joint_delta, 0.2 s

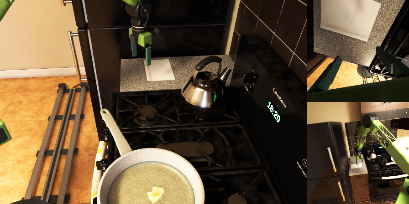R joints 10 43 107 0 30 1, 824 -135 113, 0 0 -100, -18 -98 0, 101. Torso joints 786. Base. Camera 42 -894 745, 58 51 -64, 66 -75 0

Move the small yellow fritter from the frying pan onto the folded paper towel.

R506468545505489302485 B500500500
